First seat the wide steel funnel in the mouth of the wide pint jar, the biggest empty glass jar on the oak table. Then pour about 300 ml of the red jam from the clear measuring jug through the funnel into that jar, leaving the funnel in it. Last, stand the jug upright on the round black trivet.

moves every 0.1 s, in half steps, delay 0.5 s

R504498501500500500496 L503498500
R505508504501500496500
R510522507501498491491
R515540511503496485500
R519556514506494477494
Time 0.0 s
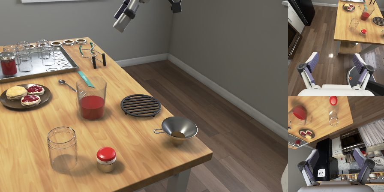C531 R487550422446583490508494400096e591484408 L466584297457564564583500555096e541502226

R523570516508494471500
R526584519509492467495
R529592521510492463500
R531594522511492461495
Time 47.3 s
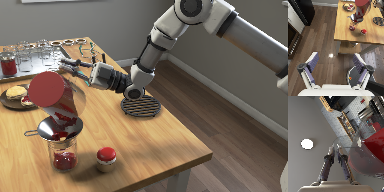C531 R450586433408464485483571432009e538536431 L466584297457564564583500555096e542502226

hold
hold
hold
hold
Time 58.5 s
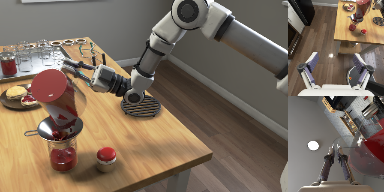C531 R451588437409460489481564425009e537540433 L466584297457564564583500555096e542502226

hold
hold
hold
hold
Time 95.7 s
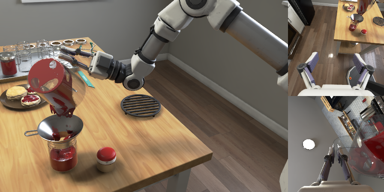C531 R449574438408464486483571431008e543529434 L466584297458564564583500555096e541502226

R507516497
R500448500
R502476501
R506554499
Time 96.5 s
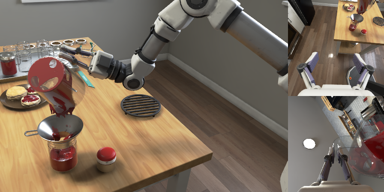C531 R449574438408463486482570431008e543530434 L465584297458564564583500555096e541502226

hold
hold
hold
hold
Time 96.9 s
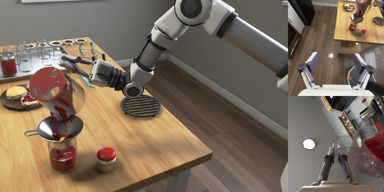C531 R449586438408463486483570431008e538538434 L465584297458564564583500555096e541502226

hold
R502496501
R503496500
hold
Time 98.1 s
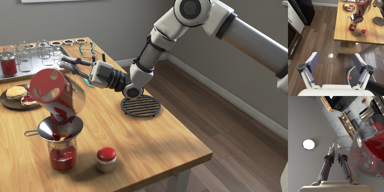C531 R449586438408463486483570431008e538538434 L466584297457564564583500555096e541502226

hold
R505500504494500501500
R509502509490500503500
R509504511488502503500
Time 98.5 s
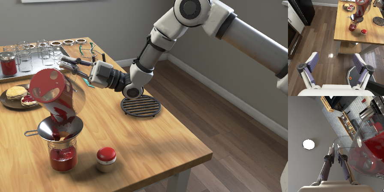C531 R449586438408463486483570431008e538538434 L466584297457564564583500555096e541502226

R507504510488502503500
R509504509488502503500
R509504509488502503500
R509504509488500503500
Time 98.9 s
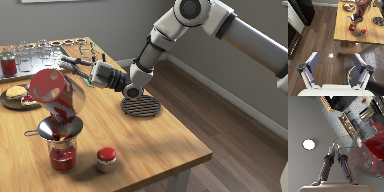C531 R449587438408463486483569430008e538539434 L466584297457564564583500555096e541502226

R509506509488500503500
R510506510488502503500
R510506510489502505500
R509506509489502505500
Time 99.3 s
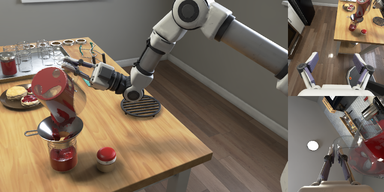C531 R450588440409460490480563425008e537541435 L466584297457564564583500555096e542502226

R509506509488502503500
R510506507488502503500
R510506507489502502500
R508504506492502501500
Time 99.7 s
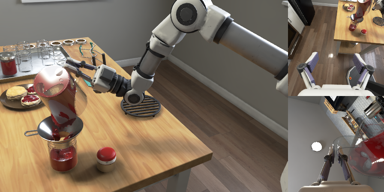C531 R452590442410458494479557421008e537543435 L466584297457564564583500555096e542502226

R506500505493500503500
hold
R503498502
hold
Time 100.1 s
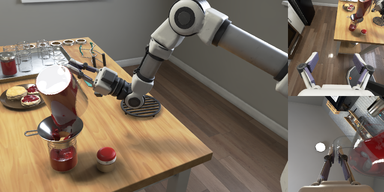C531 R453592444410456498477552418008e536545435 L466584297457564564583500555096e542502226

R503498502496500502500
hold
R504498501494502501500
R504498501
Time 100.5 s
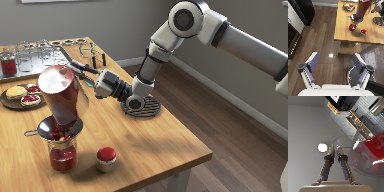C531 R454593445411455499476549416008e536546435 L466584297457564564583500555096e542502226

R504498501
R503498502496500502500
hold
R503498502496500502500
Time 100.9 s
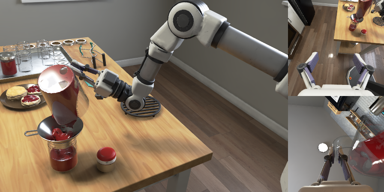C531 R454593445411455500476548416008e535547435 L466584297457564564583500555096e542502226

R504498501
R506498502496500502500
R506498502
R503500502
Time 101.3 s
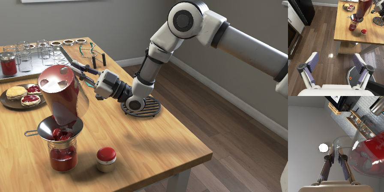C531 R454594445411455501475547415008e535547435 L466584297457564564583500555096e542502226

R503500502496500502500
hold
R504498501494500501500
hold
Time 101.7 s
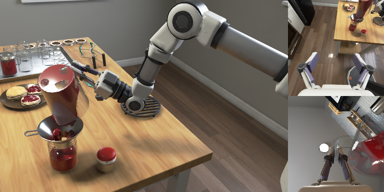C531 R454594446411454501475546415008e535547435 L466584297457564564583500555096e542502226

R504498501
hold
R503498502496502502500
R503498502
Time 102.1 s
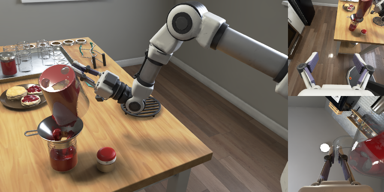C531 R454594446411454502475545414008e535548435 L466584297457564564583500555096e542502226

R504498501496500502500
R504498501
R505498504494500501500
hold
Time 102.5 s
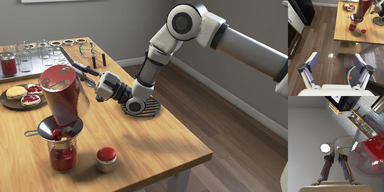C531 R454595446411454502475544414008e535548435 L466584297457564564583500555096e542502226

R503498502
R504498501
R504498501496500502500
R504498501
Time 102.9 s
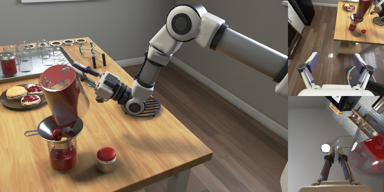C531 R455595446412453503474543413008e535549435 L466584297457564564583500555096e542502226

R503498502496502502500
hold
R503498500
hold
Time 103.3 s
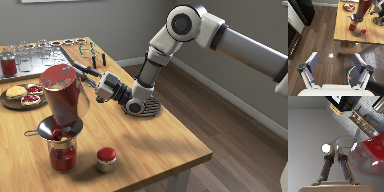C531 R455595447412453504474542413008e535549435 L466584297457564564583500555096e542502226

hold
hold
hold
hold
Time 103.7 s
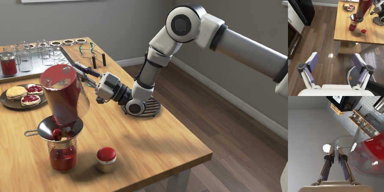C531 R455596447412453505473541413008e534549435 L466584297457564564583500555096e542502226

R506494499
hold
hold
hold
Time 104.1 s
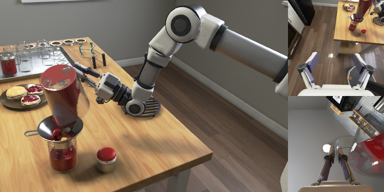C531 R455596447412453505473541413008e534549435 L466584297457564564583500555096e542502226

hold
hold
hold
hold
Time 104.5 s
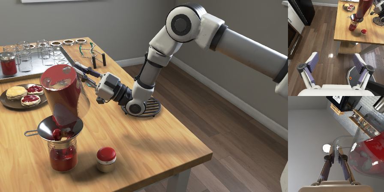C531 R455596447412453505473541413008e534549435 L466584297457564564583500555096e542502226

hold
hold
hold
hold
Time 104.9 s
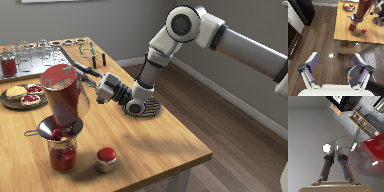C531 R455596447412453505473541413008e534549435 L466584297457564564583500555096e542502226

R503498502
R503498502496500502500
hold
R503498500
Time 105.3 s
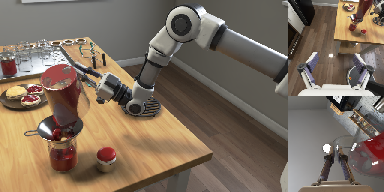C531 R455596447412453505473541413008e534549435 L466584297457564564583500555096e542502226

hold
R504498501496500502500
hold
R504498501
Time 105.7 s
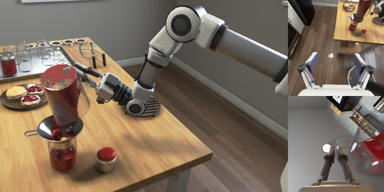C531 R455596447412453506473540412008e534549435 L466584297457564564583500555096e542502226

R503498502497500500500
R503500502
R503498502494500501500
R504498501
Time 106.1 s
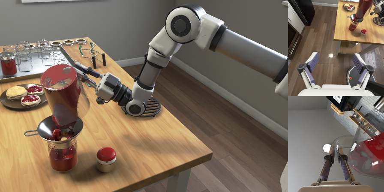C531 R455596447412452506473539412008e534550435 L466584297457564564583500555096e542502226

hold
R503498500
hold
R503498502496502502500
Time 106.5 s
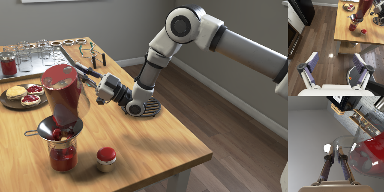C531 R455597448412452506473539412008e534550435 L466584297457564564583500555096e542502226

hold
R504498501
hold
R504498501496500502500
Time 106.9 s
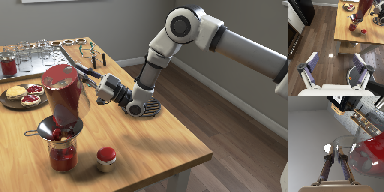C531 R455597448412452507473538412008e534550435 L466584297457564564583500555096e542502226

hold
R503498500
R502498501497500500500
R503498502
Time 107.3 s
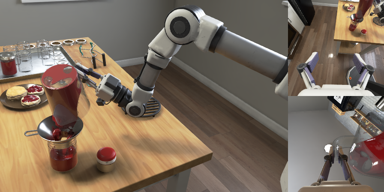C531 R456597448413452508472537412008e534551435 L466584297457564564583500555096e542502226

R504498501496500502500
R504498501
R504498501496500502500
hold
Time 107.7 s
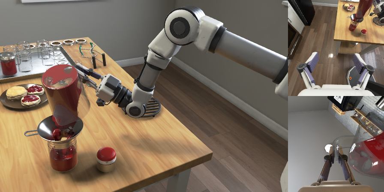C531 R456597448413452508472536411008e534551434 L466584297457564564583500555096e542502226

R503498502
R503498502496500502500
hold
hold
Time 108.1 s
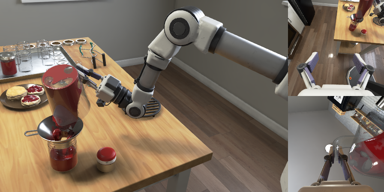C531 R456598448413452508472535411008e533551434 L466584297457564564583500555096e542502226

R503498500497502500500
hold
R504498501494500501500
hold
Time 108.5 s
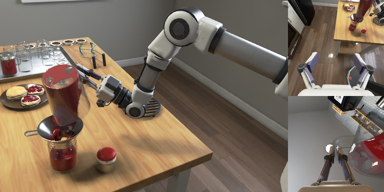C531 R456598449413451509472534411008e533552434 L466584297457564564583500555096e542502226

hold
R503498502
hold
R504498501496500502500
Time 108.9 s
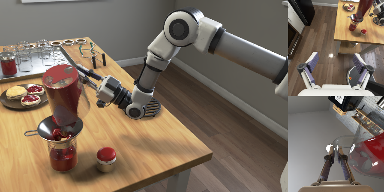C531 R456598449413452510471534411008e533552434 L466584297457564564583500555096e542502226

R503498500
R503498500
hold
R503498502496502502500
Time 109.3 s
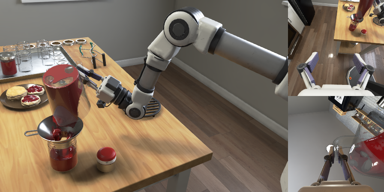C531 R456599449413452510471533410008e533552434 L466584297457564564583500555096e542502226

hold
R504498501
R504498501
hold
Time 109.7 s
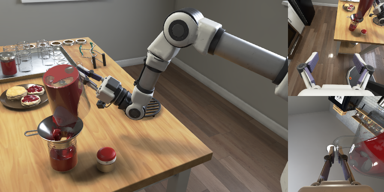C531 R456599449413451510471532410008e533552434 L466584297457564564583500555096e542502226

hold
hold
hold
hold
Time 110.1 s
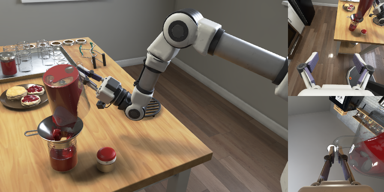C531 R456599449414451512470531410008e533553434 L466584297457564564583500555096e542502226

hold
hold
hold
hold
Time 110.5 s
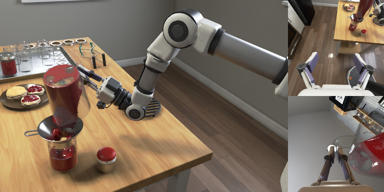C531 R456599449414451512470531410008e533553434 L466584297457564564583500555096e542502226

R503498500496500502500
hold
hold
R504498501497500500500
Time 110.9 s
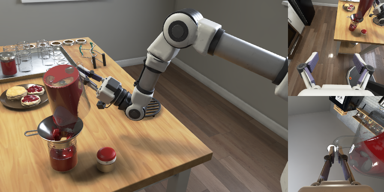C531 R456599449414451512470531410008e533553434 L466584297457564564583500555096e542502226

hold
R503498502496500502500
hold
hold
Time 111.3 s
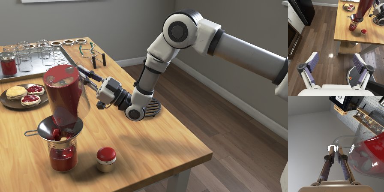C531 R456599449414451512470531410008e533553434 L466584297457564564583500555096e542502226

R503498500497500500500
R504498501
R504498501496500502500
hold
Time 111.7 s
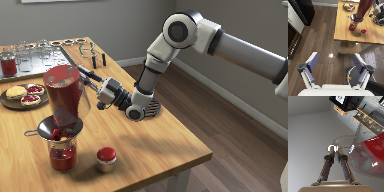C531 R457600450414451512470530409008e533554434 L466584297457564564583500555096e542502226

R502498501496500502500
hold
R504498501
R504498501497502500500
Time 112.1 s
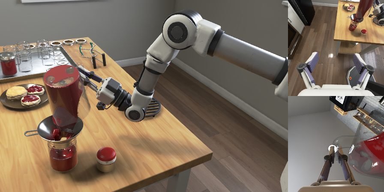C531 R457600450414451513470530409008e533554434 L466584297457564564583500555096e542502226

R504498501496502502500
hold
R504498501496500502500
hold
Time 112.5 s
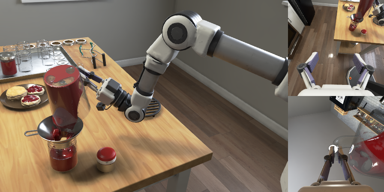C531 R456600450414450513470528409008e532554434 L466584297457564564583500555096e542502226

hold
hold
R503498502496500502500
hold
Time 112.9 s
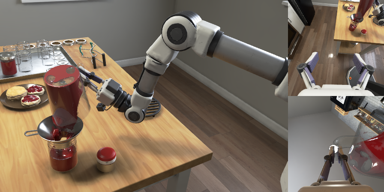C531 R457601450414450514469527409008e532555433 L466584297457564564583500555096e542502226

hold
R503498500497500500500
hold
R504498501494500501500
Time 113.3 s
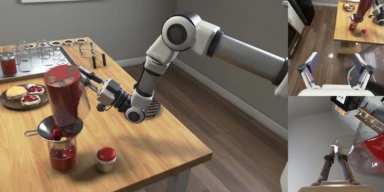C531 R457601450414450514469527409008e532555433 L466584297457564564583500555096e542502226

hold
R503498502
hold
hold
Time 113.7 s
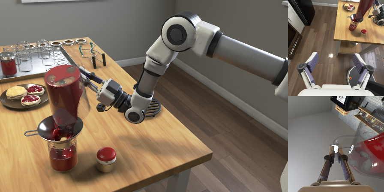C531 R457601450415450515469526409008e532555433 L466584297457564564583500555096e542502226

R504498501496502502500
hold
hold
R503498500
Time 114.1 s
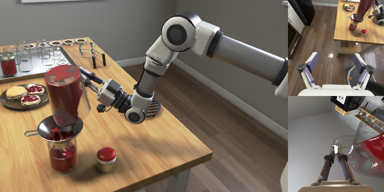C531 R457601451415450515469525408008e532555433 L466584297457564564583500555096e542502226

hold
R503498502496500502500
R503498502
hold
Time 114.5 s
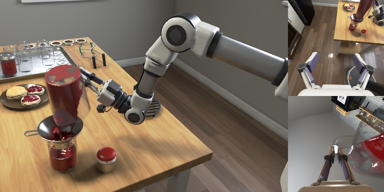C531 R457602451415450517468524408008e532555433 L466584297457564564583500555096e542502226

R504498501
R504498501496500502500
hold
R503498500
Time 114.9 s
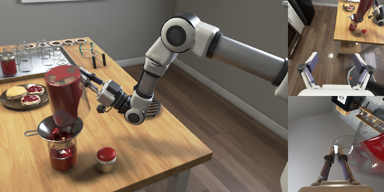C531 R457602451415450517468524408008e531556433 L466584297457564564583500555096e542502226

hold
R504498501
R503498502496500502500
hold
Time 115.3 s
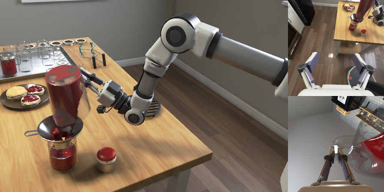C531 R457602451415450517468523408008e531556433 L466584297457564564583500555096e542502226

R503498500
hold
hold
hold
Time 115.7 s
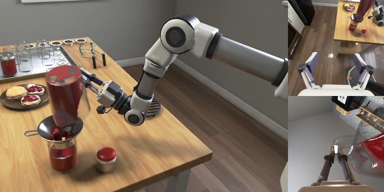C531 R458603451415450517468523408008e531556433 L466584297457564564583500555096e542502226

hold
hold
hold
hold
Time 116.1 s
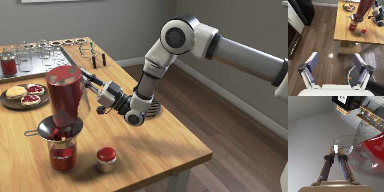C531 R457603451416450518468522408008e531557432 L466584297457564564583500555096e542502226

hold
hold
R500490497501500498500
R497482493507498497500
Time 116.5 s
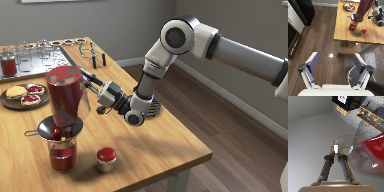C531 R458603451415450518468522408008e531557432 L466584297457564564583500555096e542502226

R496476492512496497500
R497476490512496497500
R495474489515496496500
R493474485515496496500
